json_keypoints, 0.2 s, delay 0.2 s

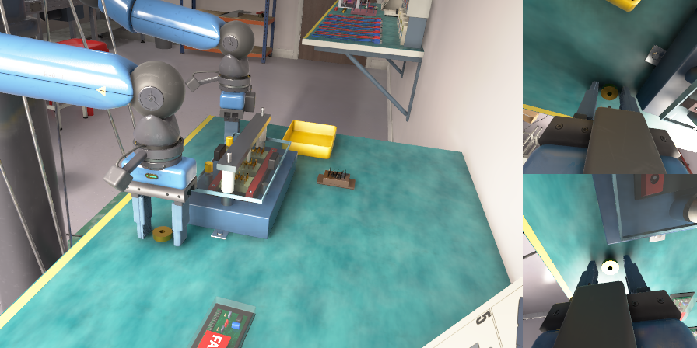R 288 -155 14, 0 0 -100, 100 3 0, 48. L 276 215 15, 0 0 -100, 23 -97 0, 41. Base. Camera 565 -693 425, -21 87 -45, 96 26 6
{"right": {"points": [287.6, -155.5, 134.5, 253.7, -156.4, 14.4, 322.0, -154.6, 14.5]}, "left": {"points": [276.2, 215.0, 134.9, 283.1, 185.3, 14.9, 269.1, 244.7, 14.9]}, "base": [0.0, 0.0, 0.000]}

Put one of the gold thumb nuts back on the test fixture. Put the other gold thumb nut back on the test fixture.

{"right": {"points": [287.9, -155.3, 135.0, 278.2, -155.5, 14.9, 298.2, -155.0, 15.0]}, "left": {"points": [276.3, 215.0, 135.7, 278.6, 204.8, 15.7, 273.7, 225.2, 15.7]}, "base": [-0.1, 0.0, 0.000]}
